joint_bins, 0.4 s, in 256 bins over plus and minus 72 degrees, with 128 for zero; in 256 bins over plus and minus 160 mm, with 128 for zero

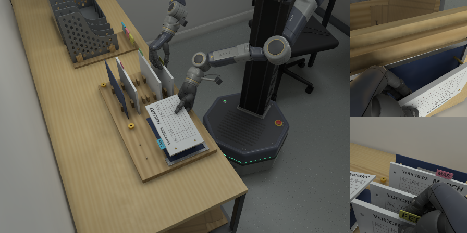R joints 94 57 -117 117 9 -47 91, 459 -268 912, 34 34 -88, 84 -54 11, 6, tips 15 35 125, 21 56 127, 4 56 126, -13 57 122, -28 58 110. L joints -18 51 -83 46 -8 -60 -84, 611 -101 851, 100 -4 6, -6 -2 100, 4, tips 15 -36 125, 20 -56 125, 4 -55 124, -12 -52 122, -28 -52 110. Torso joints 624. Base. Camera 1349 390 1843, -54 -37 -75, -53 85 -3

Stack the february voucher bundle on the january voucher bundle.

128 128 128 128 128 128 128 0 130 144 121 127 120 124 128 126 126 128 123 128 128 124 128 127 127 128 125 127 130 130 0 127 128 127 128 128 128 128 128 128 128 128 128 128 128 128 128 128 128 128
